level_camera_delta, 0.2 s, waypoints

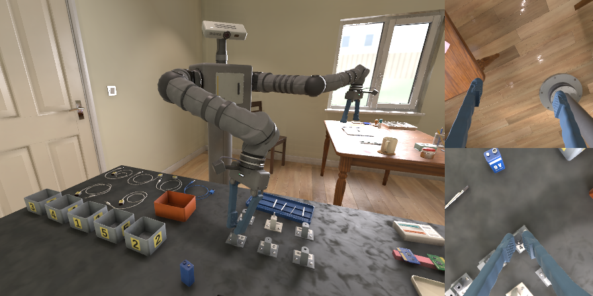R 36 354 444, -21 97 -16, -61 0 79, 13. L 740 203 1176, 0 100 0, -84 0 -54, 124. Camera 407, 0 30 95, 100 0 0

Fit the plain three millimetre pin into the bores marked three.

R500500500500500500487 L500500500
